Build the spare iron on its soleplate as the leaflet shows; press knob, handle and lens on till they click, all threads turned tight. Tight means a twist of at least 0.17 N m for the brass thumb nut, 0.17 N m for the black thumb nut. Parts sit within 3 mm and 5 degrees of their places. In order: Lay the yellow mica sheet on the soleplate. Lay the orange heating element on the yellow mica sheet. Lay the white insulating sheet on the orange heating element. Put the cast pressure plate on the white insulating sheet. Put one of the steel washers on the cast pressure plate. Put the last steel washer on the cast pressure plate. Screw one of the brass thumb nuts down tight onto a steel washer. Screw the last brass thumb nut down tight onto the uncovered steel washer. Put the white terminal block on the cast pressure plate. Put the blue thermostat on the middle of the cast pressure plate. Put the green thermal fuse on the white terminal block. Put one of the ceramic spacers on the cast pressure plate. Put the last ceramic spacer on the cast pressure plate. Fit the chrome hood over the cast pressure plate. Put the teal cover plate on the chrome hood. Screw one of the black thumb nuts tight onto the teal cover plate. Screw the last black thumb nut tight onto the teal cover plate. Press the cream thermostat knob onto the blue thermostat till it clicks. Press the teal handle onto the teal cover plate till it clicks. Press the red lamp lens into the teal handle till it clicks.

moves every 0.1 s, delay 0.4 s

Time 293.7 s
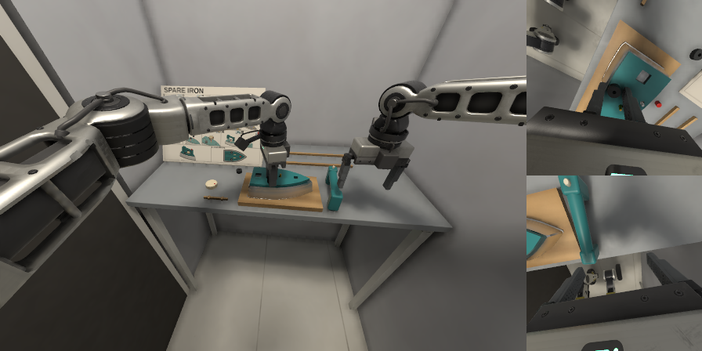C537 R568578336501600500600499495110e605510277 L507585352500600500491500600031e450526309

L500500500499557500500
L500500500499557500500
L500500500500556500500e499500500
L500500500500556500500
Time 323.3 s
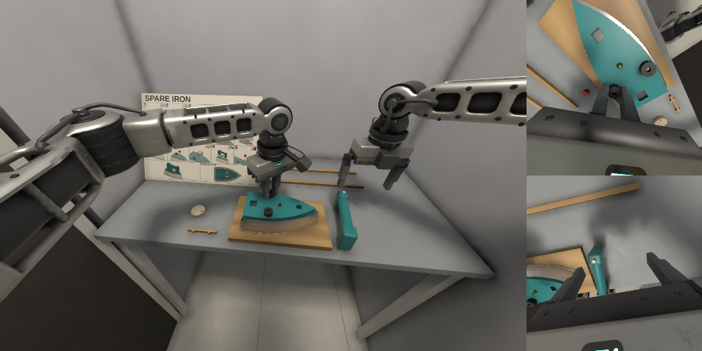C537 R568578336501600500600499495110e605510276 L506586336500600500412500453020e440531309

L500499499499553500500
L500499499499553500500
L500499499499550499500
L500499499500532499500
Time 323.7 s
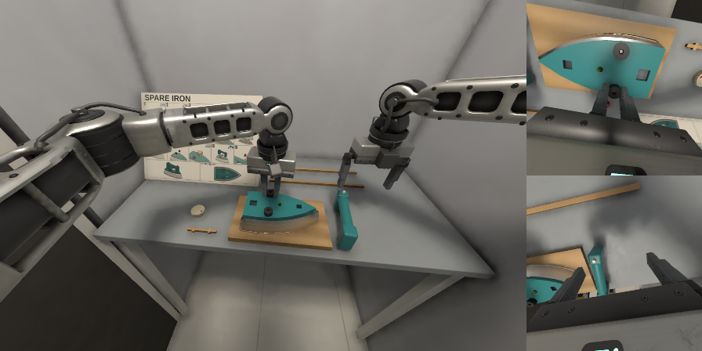C537 R568578336501600500600499494110e605510276 L506585336500600500404500529020e440531309

hold
hold
hold
Re499500500 L500499500499476500510e501496500
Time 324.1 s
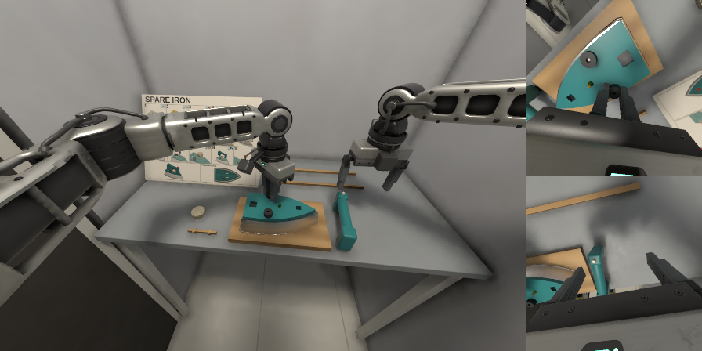C537 R568579336501600500600499495110e605510277 L506586336500600500448500585020e440533309

L500499500500453500500
L500499500500444501500
L499500500500443501500e501497500
L499501500500443500500
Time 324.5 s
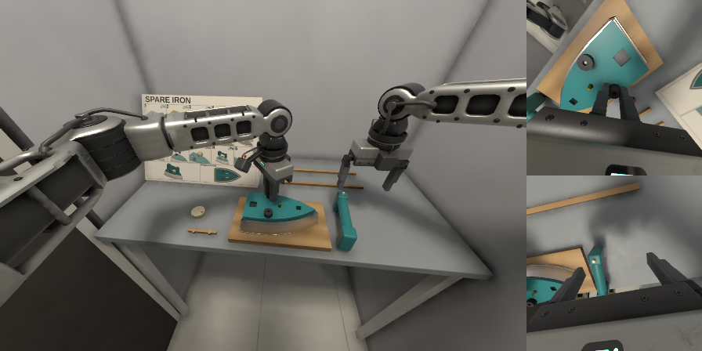C537 R568579336501600500600499494110e605510277 L506586336500600500449500586021e440533309

L500500500500443500500
L500500500500444500500
L500500500500444501500e501497500
L500500500500443501500
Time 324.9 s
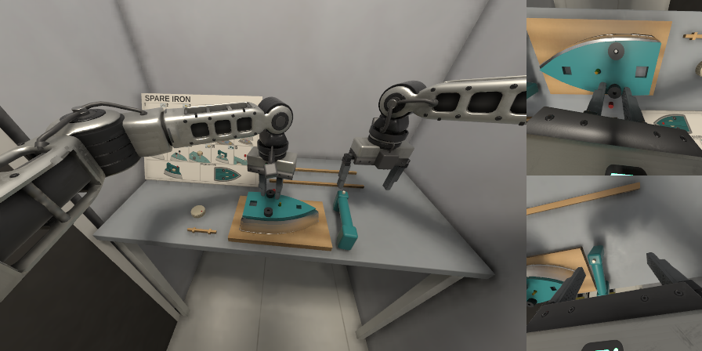C537 R568578336501600500600499495110e605509276 L506585336499600500402500521030e440531309

L500500500500443501500
L500501500500443500500
L500500500500443500500e499499500
L500500500500444501500
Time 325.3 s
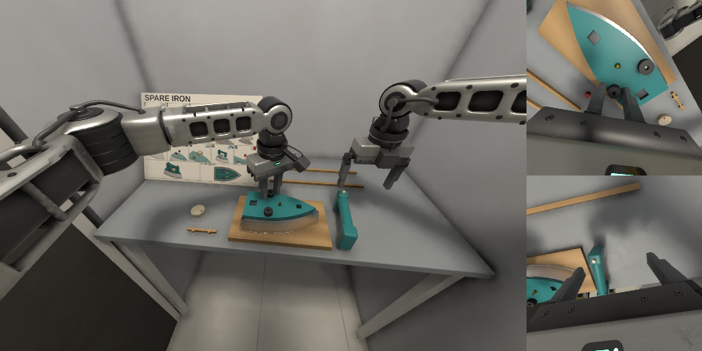C537 R568578336501600500600499494110e605509276 L506585336500600499419499441030e440531309

L500500500500444501500
L500500500500443501500e501498500
L500499500500443500500
L500500500501443500500
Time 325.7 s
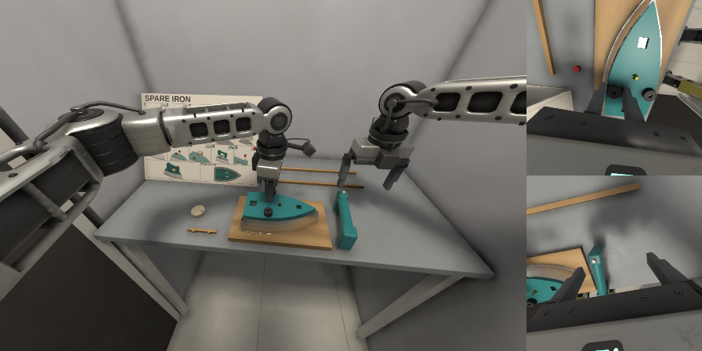C537 R568578336501600500600499494110e605510276 L506586336500600499490499401030e440531309

L500501500500443501500e501498500
L500500500500444501500
L500499500500444500500
L500500500500443500500e500498500
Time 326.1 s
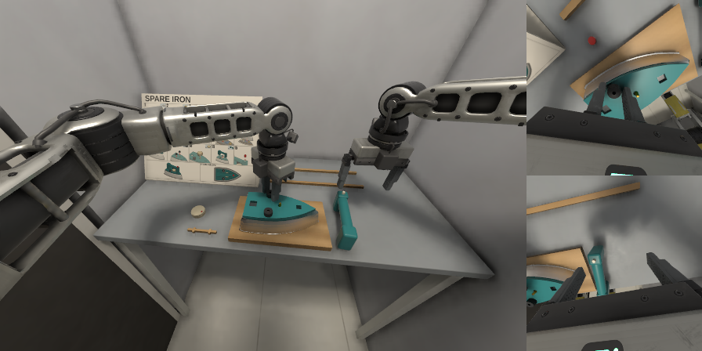C537 R568578336501600500600499495110e605509277 L506585336500600499567500426030e440530309

L500500500500443501500
L500500500500444501500
L500500500501444500500e500496500
L500500500501443500500
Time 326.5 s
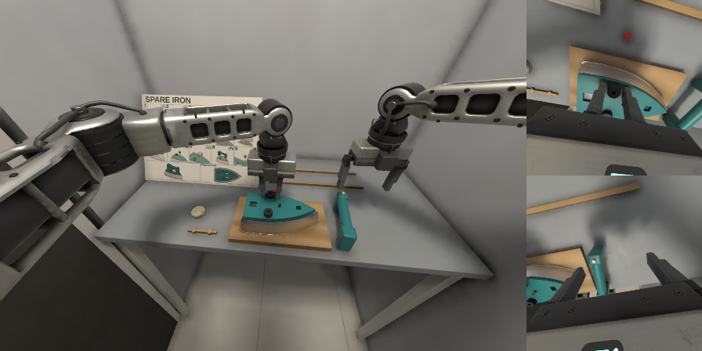C537 R568579336501600500600499494110e605509277 L506586336500600499600500500030e440531309

L500499500500443500500
L500500500500443500500
L500501500500447501500e499497499
L500500500500467500500
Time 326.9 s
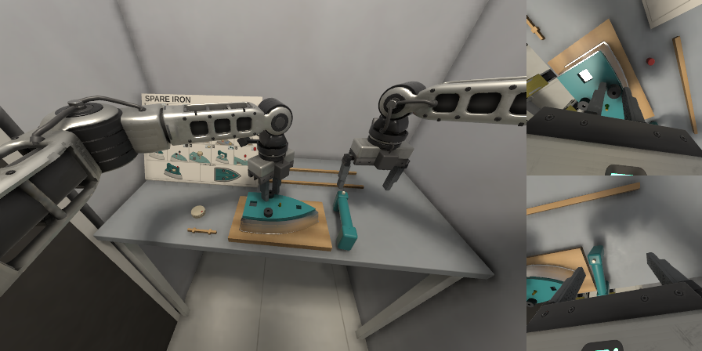C537 R568578336501600500600499495110e605509277 L506586336500600500567500574030e440529309

L500500500500488500500
L500500500500498500500
L500500500
L500500500500504500486
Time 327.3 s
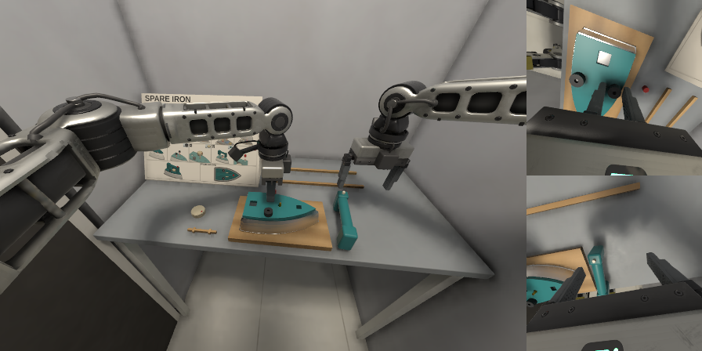C537 R568578336501600500600499494110e605509277 L506586336500600500496500600030e440528309

L500500500500523500500
L500500500500544500500
L500500500500555500500e500501500
L500500500500557499500
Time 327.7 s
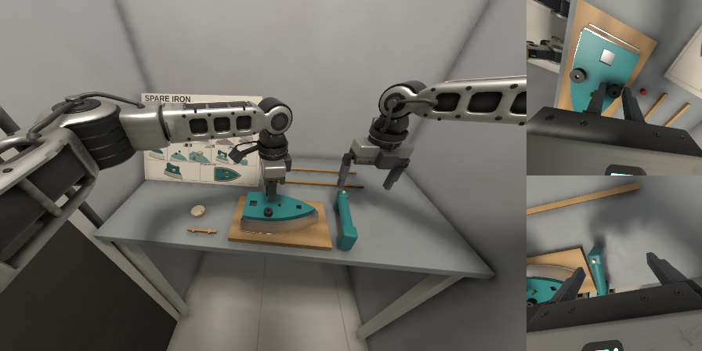C537 R568578336501600500600499494110e605509276 L506585336500600500492500600030e440527309

L500500500499557499500
L500500500499556500500e501500500
L500500500500556500500
L500500500500557499500
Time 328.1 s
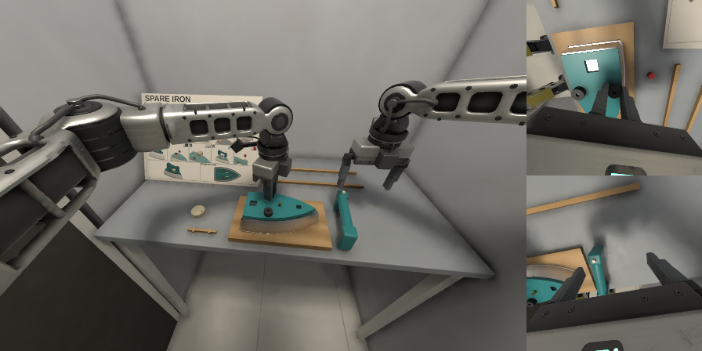C537 R568578336501600500600499494110e605509276 L506586336500600500553500585021e440528309

L500500500500557499500
L500500501500557500500e501500500
L500500501500557500500
L501499501500557499500
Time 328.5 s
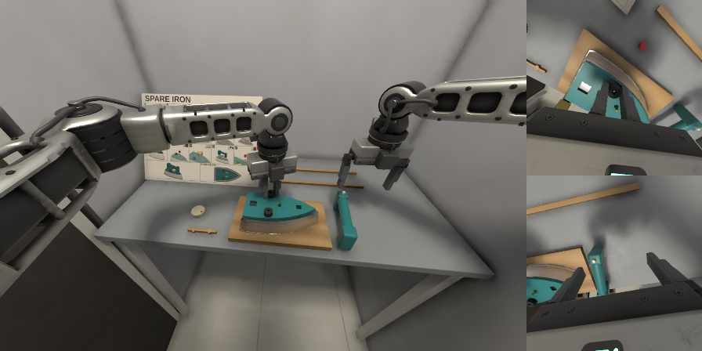C537 R568578336501600500600499495110e605509277 L506586336500600500598500518021e440529309

L501499500500556499500e500499500
L501499500500556499500
L501499500500557499500
L501499500499557499500
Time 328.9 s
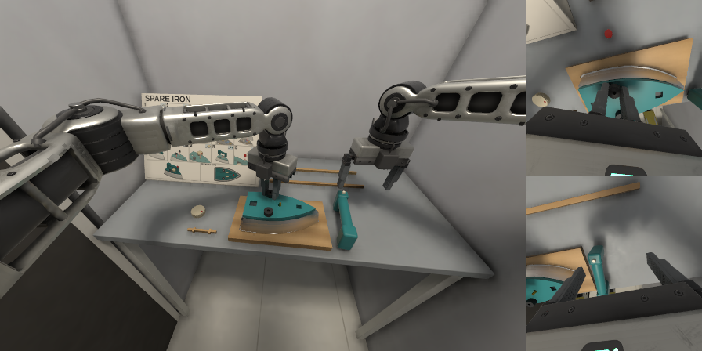C537 R568578336501600500600499495110e605509277 L506585336500600500579500439021e440530309

L501499500499557499500e500500500
L501499500500557499500
L501499500500557499500
L501499500499557499500e501499500
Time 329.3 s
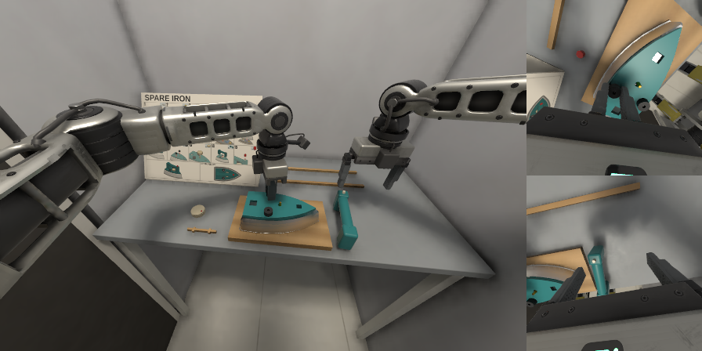C537 R568578336501600500600499495110e605509276 L506585336500600500508500400021e440530309

L501499500500557499500
L501499500500556500500
L501499500500556500500
L500499499500557499500e499498500
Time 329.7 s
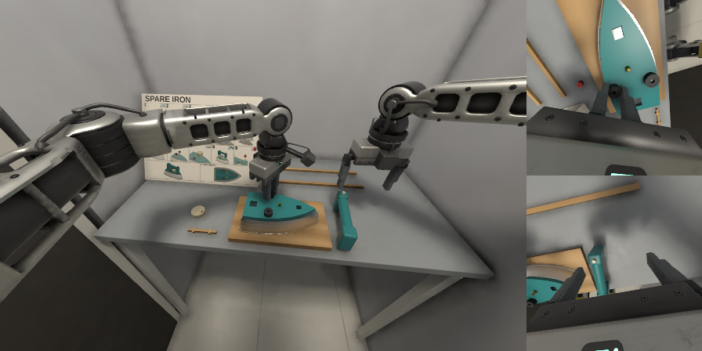C537 R568578336501600500600499494110e605509276 L506586336500600500431500428021e440531309

L500499499500557499500
L500499499499557499500
L500499500499557500500
L500499500500553500500
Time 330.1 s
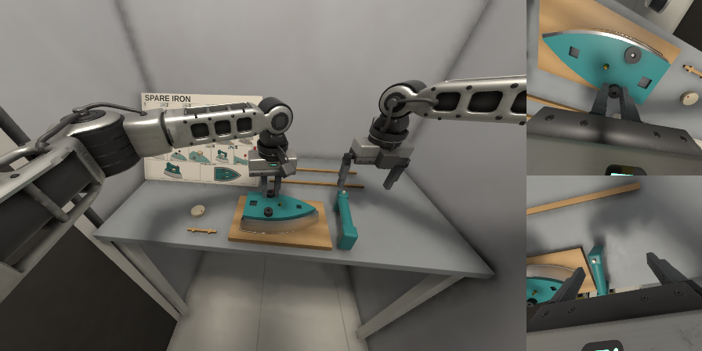C537 R568578336501600500600499495110e605509276 L506585336499600500400499502021e440531309

L500499500500533499500e499499500
L500499500500512499500
L500499500500502500500
hold
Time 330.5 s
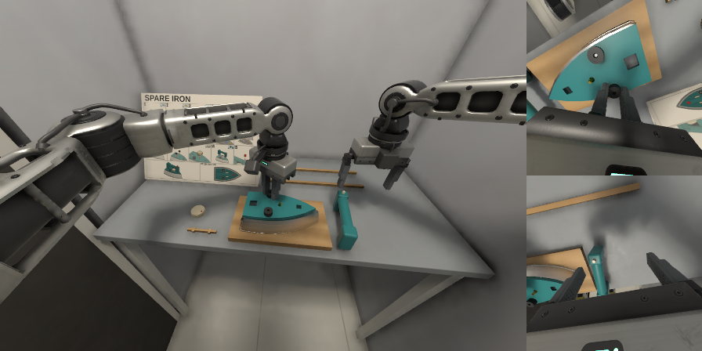C537 R568578336501600500600499494110e605509276 L506585336499600499435500576021e440532309

L500499500500496500510
L500499500500477500509
L500500500500456500500
Re500500500 L500501500500445501500e500498500
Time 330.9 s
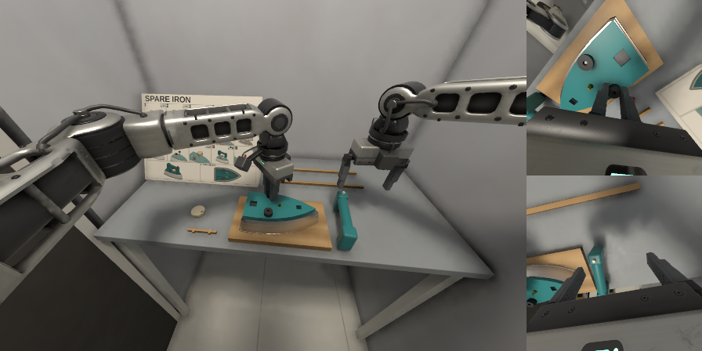C537 R568578336501600500600499494110e605509277 L506586336500600500451500587021e440532309

L500500500500443501500
L500500500500443501500
L499500499500444500500e499498500
L500500500500444500500
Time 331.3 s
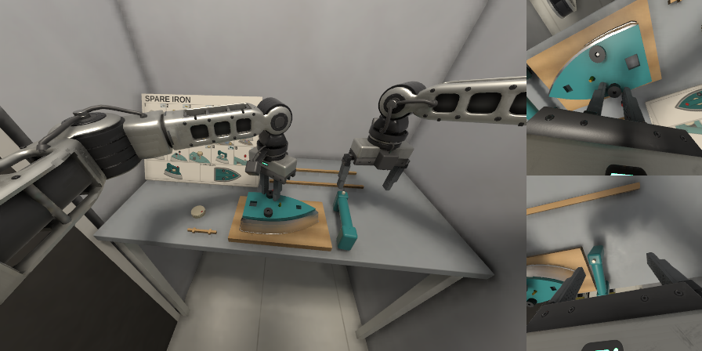C537 R568578336501600500600499495110e605509277 L506586336500600500419500559030e440532309

L500500500500443501500
L500500500500443501500
L500500500500443500500e499498500
L500500500500444500500
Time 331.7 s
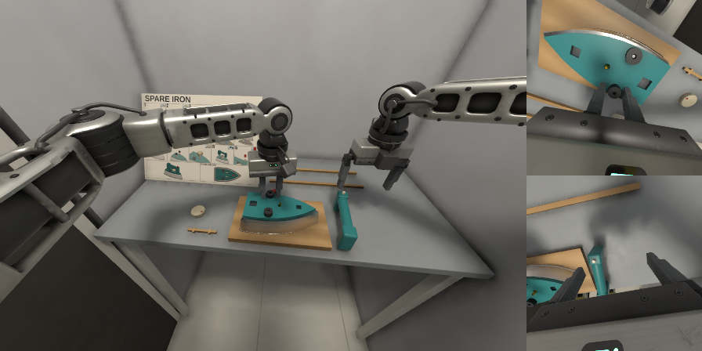C537 R568578336501600500600499495110e605509277 L506585336500600500402500479030e440531309

L500500500500444501500
L500501500500443501500e501499500
L500500500500443501500
L500499500500443500500
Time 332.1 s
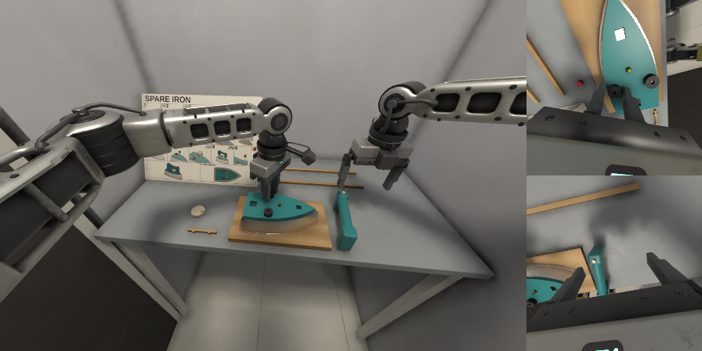C537 R568579336500600500600500494110e605510277 L506586336500600499450500413030e440532309

L500500500501443500500e500496500
L500500500500444501500
L500499500500444501500
L500500500500443500500
